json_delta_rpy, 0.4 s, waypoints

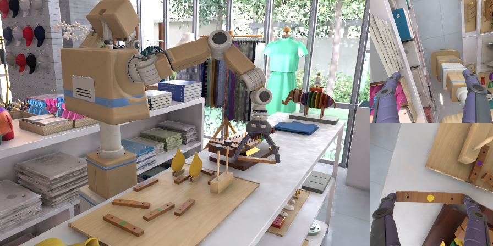R 221 -668 80, -16 -8 -98, -45 89 0, 126, tips 0 -80 143, 0 75 146. L 332 240 255, 0 0 -100, 0 -100 0, 126, tips 0 75 146, 0 -74 147. Base. Camera -756 -1219 498, 70 67 -25, 69 -72 1

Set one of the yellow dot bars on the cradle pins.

{"right": {"position": {"x": 20.6, "y": 60.6, "z": 69.9}, "rotation": {"roll": 0.4, "pitch": 0.6, "yaw": -9.3}, "grip": 0.97, "thumb": {"thumb_x": 0.0, "thumb_y": 14.0, "thumb_z": 5.0}, "index": {"index_x": 0.0, "index_y": -17.0, "index_z": 5.0}}, "left": {"position": {"x": -0.1, "y": 0.1, "z": 0.0}, "rotation": {"roll": -0.1, "pitch": -0.1, "yaw": 0.0}}}
